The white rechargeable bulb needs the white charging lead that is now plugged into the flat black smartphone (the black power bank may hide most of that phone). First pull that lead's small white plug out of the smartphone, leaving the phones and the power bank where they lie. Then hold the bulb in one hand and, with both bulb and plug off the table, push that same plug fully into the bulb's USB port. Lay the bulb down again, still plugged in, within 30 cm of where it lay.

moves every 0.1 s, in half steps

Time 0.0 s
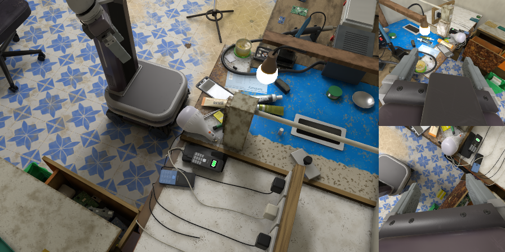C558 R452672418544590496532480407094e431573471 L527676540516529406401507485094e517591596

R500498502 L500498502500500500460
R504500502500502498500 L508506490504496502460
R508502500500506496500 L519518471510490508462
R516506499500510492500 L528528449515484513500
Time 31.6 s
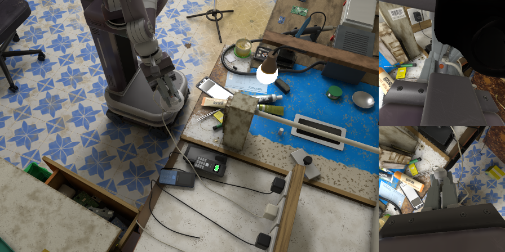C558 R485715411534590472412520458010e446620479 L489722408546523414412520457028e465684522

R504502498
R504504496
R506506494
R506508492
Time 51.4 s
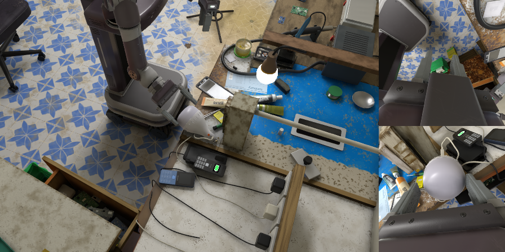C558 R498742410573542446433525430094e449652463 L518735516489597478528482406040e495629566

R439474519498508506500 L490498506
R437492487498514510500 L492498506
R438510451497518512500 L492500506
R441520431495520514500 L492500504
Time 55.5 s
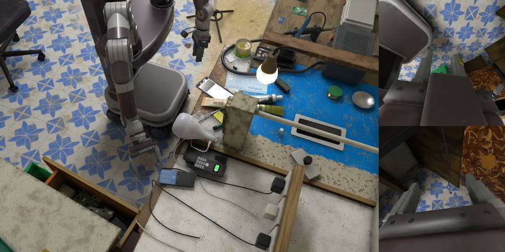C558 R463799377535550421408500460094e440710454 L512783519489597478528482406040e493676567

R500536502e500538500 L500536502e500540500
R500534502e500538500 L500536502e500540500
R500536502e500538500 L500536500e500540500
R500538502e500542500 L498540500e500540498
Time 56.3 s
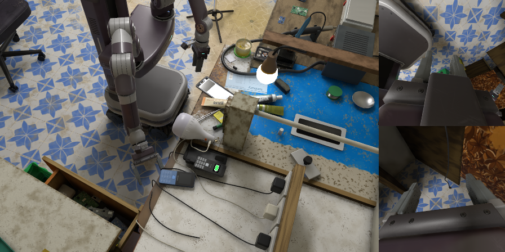C558 R463818377535550421408500460094e440728454 L512802519489597478528482406040e492693567

R500536500e500540500 L500538502e500540500
R500538502e500540500 L500540502e500540500
R500536502e500538500 L498536502e500538500
R500534500e500536500 L498534502e500536500
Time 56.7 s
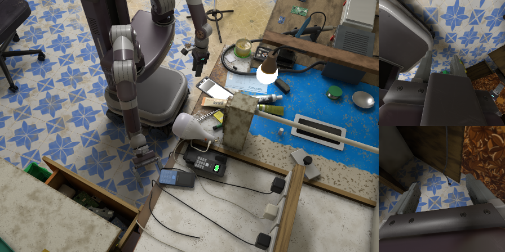C558 R463827377535550421408500460094e440736455 L512810519489597478528482406040e492702567

R500534502e500538500 L500536502e500538498
R500534502e500536500 L500536500e500538500
R500532500e500536500 L500534500e500538500
R500534500e500538500 L500536502e500538500
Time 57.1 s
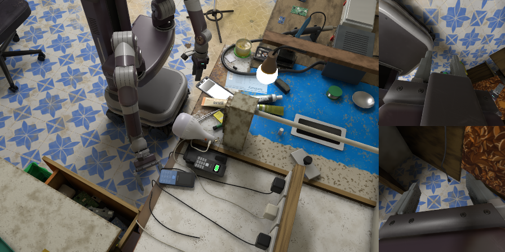C558 R463834377535550421408500460094e440745455 L512818519489597478528482406040e492710567

R500536502e500538500 L500538502e500538500
R500536502e500538500 L500538502e500538500
R498536502e500538500 L500536502e500538500
R498534500e500538500 L500536502e500538500
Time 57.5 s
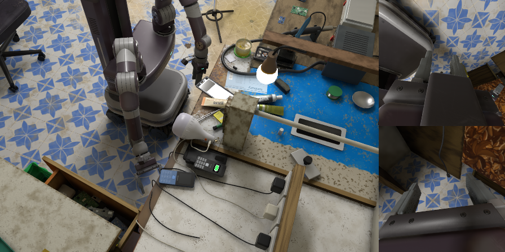C558 R463843377535550421408500460094e440753455 L512826519489597478528482406040e492719567

R500532500e500534500 L498532500e498536502
R500526502e500530502 L498526500e496532504
R500520502e500524504 L500520502e496528504
R500512502e500518502 L500514502e500518502
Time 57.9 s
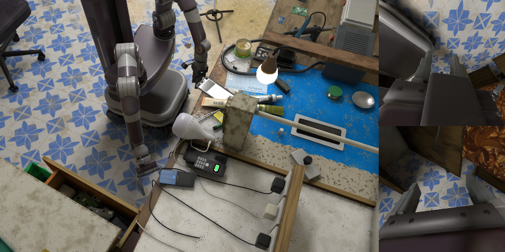C558 R463850377535550421408500460094e440760455 L512834519489597478528482406040e492726568

R500506500e500510500 L500508500e500510498
hold
hold
L500500502
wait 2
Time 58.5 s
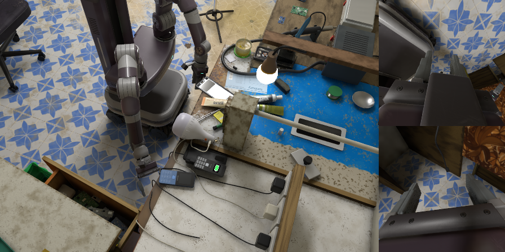C558 R463851377535550421408500460094e440761455 L512835519489597478528482406040e492727568

R503512486490498500460
R503528472480494499460
R504538464474494497460e493586484 Le500498500
R504538460472494497474e492600494 Le500498498
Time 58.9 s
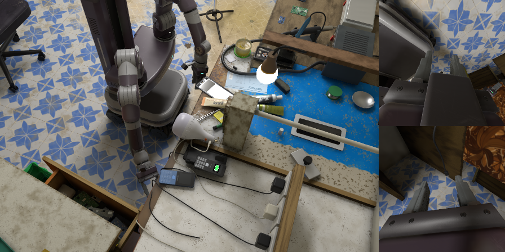C558 R463856371538540416410495457043e439772452 L512835519489597478528482406040e492727568

R504540458470492499500
R504538458470492499500
R506532462476494499500
R508524466480496499500
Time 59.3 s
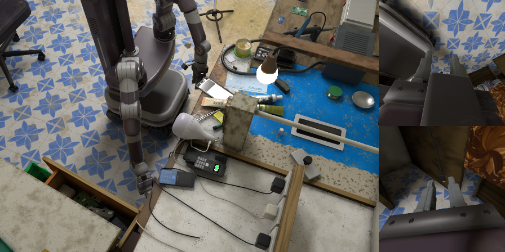C558 R465865362543522412412487454028e438793449 L512835519489597478528482406040e492727568

R509514470486498497500
R511510476492498498500
R511504478e503544516 Le500498498
R509504480498500500500
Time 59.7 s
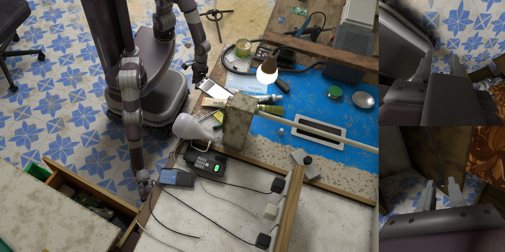C558 R467868356545515412413485453028e438805450 L512835519489597478528482406040e492727568

R509502480
R509502482498500500500
R504498490
hold
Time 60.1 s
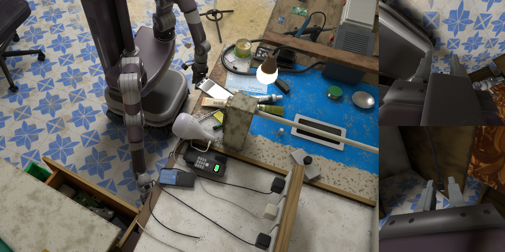C558 R469869352545514412413484453028e439809449 L512835519489597478528482406040e492727568

hold
R500498502
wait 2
R500498500
R500498498
hold
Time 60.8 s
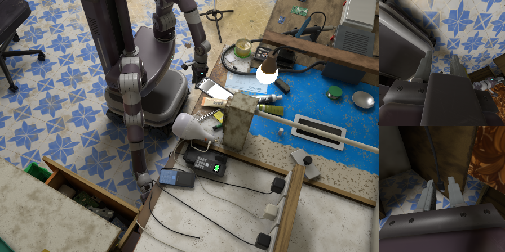C558 R469869352545514412413484453028e439809449 L512835519489597478528482406040e492727568

hold
hold
R498492508
R495488514
R498490510
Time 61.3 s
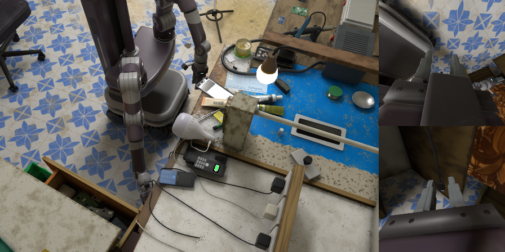C558 R468868354545514412413484453028e439807450 L512835519489597478528482406040e492727568

hold
hold
hold
R498496500498500500495
hold
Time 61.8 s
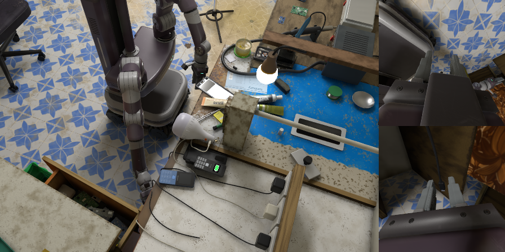C558 R468868354545514412413484453026e439807450 L512835519489597478528482406040e492727568

R500498502500500500495
R500498502500500500495
R500496500500500500495
R500496500500500500495
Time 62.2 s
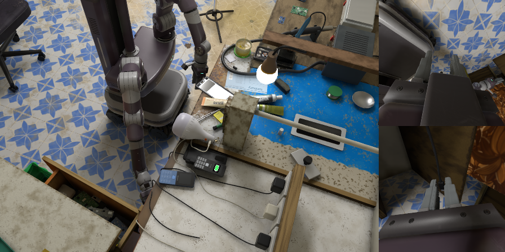C558 R468868354545514412413484453016e439807450 L512835519489597478528482406040e492727568

R500496502500500500495
R500498502500500500496
hold
R500496500500500500497
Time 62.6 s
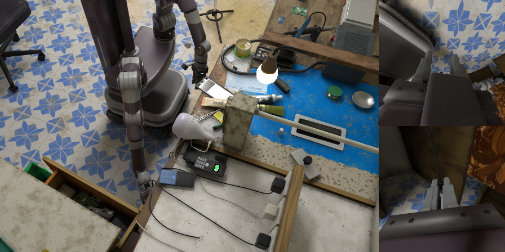C558 R468868354545514412413484453011e439807450 L512835519489597478528482406040e492727568

R498488504500500500497
R495474512500500500497
R495466520508502498500e497460520 Le500498500
R497468528522504495500e501444528 Le502500500
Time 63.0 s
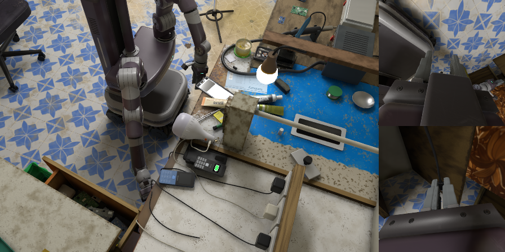C558 R468863356544516412413485454011e439801452 L512835519489597478528482406040e492727568

R500474532530506491500e503432522 Le500502500
R504480534534508492500
R504484534534508492500
R504482536534506492500
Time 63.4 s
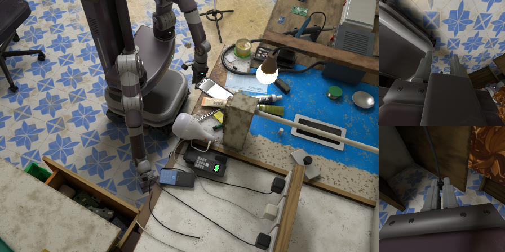C558 R468859363541535416410502457011e440786457 L512835519489597478528482406040e492727568

R504482536536506492500
R504482534536506492500
R504482534536506492500
R504480536534508494500
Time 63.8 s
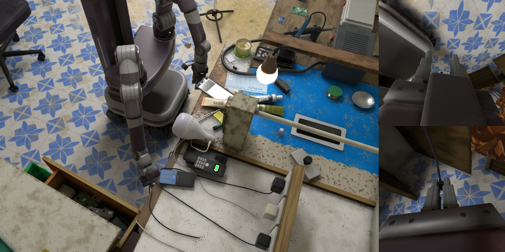C558 R469856371541553426409520464011e440772459 L512835519489597478528482406040e492727568

R504480536534508494500
R504480536536506492500
R504480538536506492500
R504478538534508492500
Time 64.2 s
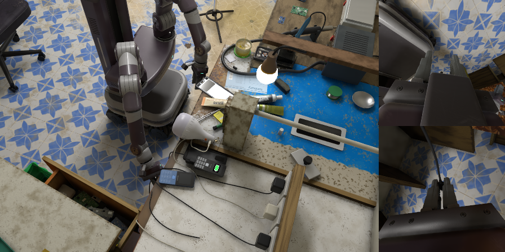C558 R470852378541567438409532474011e441758458 L512835519489597478528482406040e492727568

R506478536534508492500
R506478536536506492500
R506478538536506492500
R506478540536506492500
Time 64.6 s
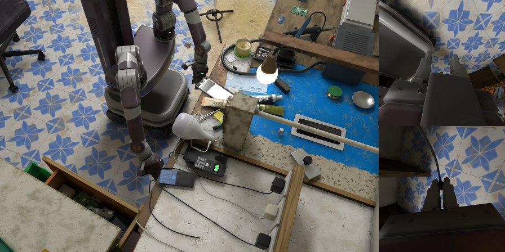C558 R472847387543579457410543491011e442746453 L512835519489597478528482406040e492727568

R506478540536506492500
R506478538536506492500
R504480536532506492500
R503484530526506493500
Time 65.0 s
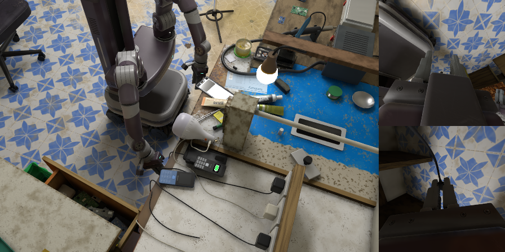C558 R473843395547585476413550508011e441740452 L512835519489597478528482406040e492727568

R501488520518504497500
R500494510
R500496504504500500500
R500498502
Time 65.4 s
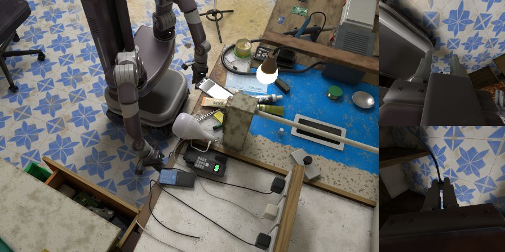C558 R473841398547586483414550514011e441739452 L512835519489597478528482406040e492727568

hold
hold
hold
R500492502 L500492502
R500484502e500488500 L500486502e498490502
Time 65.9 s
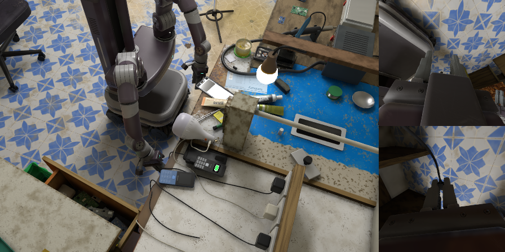C558 R473841398547586483414550514011e441739452 L512834519489597478528482406040e492727568

R500478500e500480498 L500480500e500482498
R498472500e500474496 L500474500e500474498
R498468502e500468498 L498468502e500468498
R500460502e500464498 L498462502e500462498
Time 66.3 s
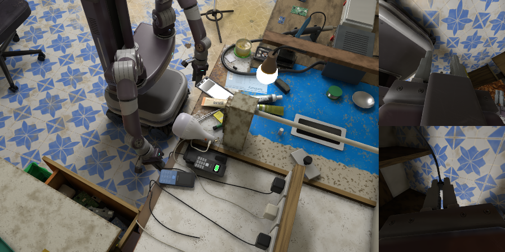C558 R473835398547586483414550514011e441733452 L512829519489597478528482406040e492721568

R500456500e500460500 L500456502e500458500
R500450500e500456502 L500450500e498456502
R500444502e500452504 L500446500e496454504
R500448502e500454502 L500450502e498454502
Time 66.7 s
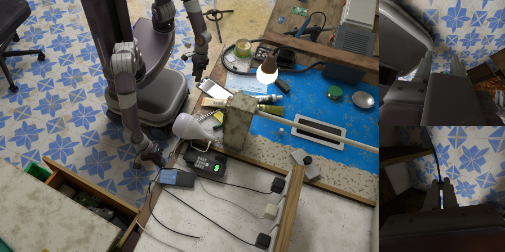C558 R473825398547586483414550514011e441722453 L512818519489597478528482406040e491711569

R500454500e500458500 L500454502e500456500
R500454500e500458500 L500456502e500458500
R500454502e500458500 L498456502e500458500
R498456502e500458500 L498456502e500458498
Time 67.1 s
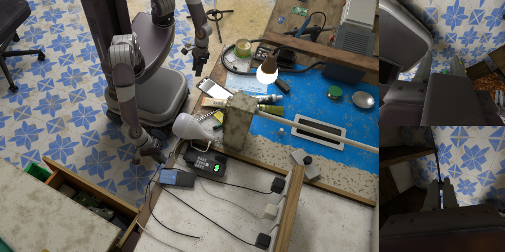C558 R474815398547586483414550514011e441713453 L512808519489597478528482406040e491701569

R498456500e500458498 L500458500e500458498
R500454500e500458498 L500456500e502458498
R500454502e500458500 L500456502e500456500
R500458502e500460500 L500458502e500460498
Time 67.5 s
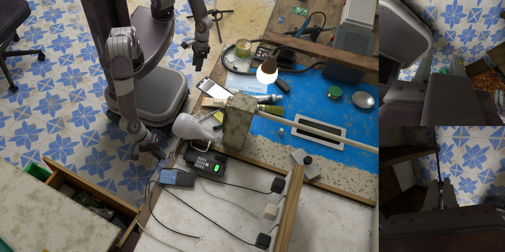C558 R473805397547586483414550514011e441703453 L512798519489597478528482406040e491692569

R500460502e500462498 L500460502e500462498
R500456502e500458500 L500458502e500460500
R500456502e500458500 L500458502e500458498
R498456502e500458500 L498456502e500458500
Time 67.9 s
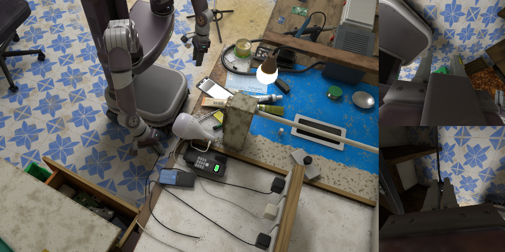C558 R474796398547586483414550514011e441694453 L512789519489597478528482406040e491683569

R498456500e500458498 L498456502e500458500
R500454502e500458500 L500456502e500458498
R500456502e500460500 L500458500e500460498
R500458502e500460498 L500460502e500462498
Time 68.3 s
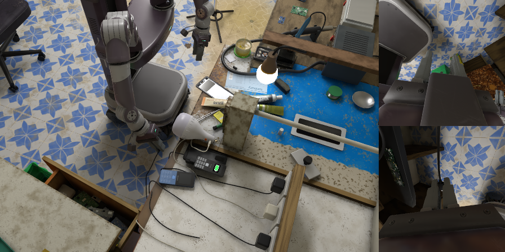C558 R474787397547586483414550514011e441685453 L512780519489597478528482406040e491673569

R500456502e500458498 L500456502e500458500
R500454502e500456500 L500454502e500456500
R498452502e500456500 L498454502e500456500
R498452502e498456500 L498454502e500456500
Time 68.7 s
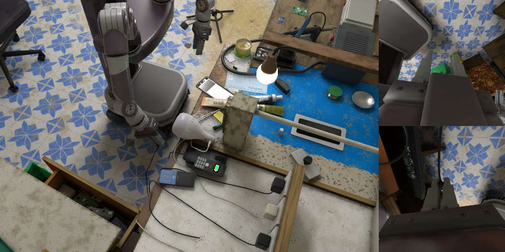C558 R473777397547586483414550514011e441675453 L512770519489597478528482406040e491664569

R500454502e500458500 L500454502e500456498
R500456502e500460500 L500456502e500458498
R500460500e500462498 L500460502e500462498
R500460500e500462498 L500462502e500462498
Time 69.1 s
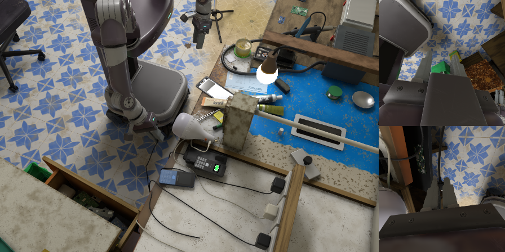C558 R474768397547586483414550514011e441666453 L512761519489597478528482406040e491654569

R500458502e500460500 L500460502e500462498
R498456502e500458500 L498458502e500460500
R498456502e498458500 L498456502e500458498
R500454502e500458500 L500456502e500458500
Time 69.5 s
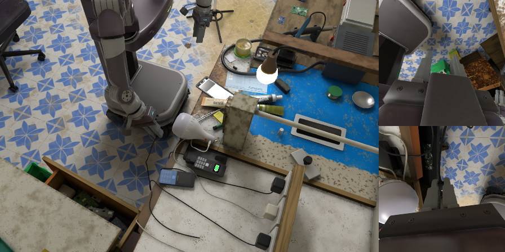C558 R473759397547586483414550514011e441657453 L512752519489597478528482406040e491645569

R500456502e500460500 L500458502e500460498
R500458502498500500497e500460500 L500458502e500460500
R498458502e500460500 L498458502e500460500
R498458504e500462498 L498460502e500460498
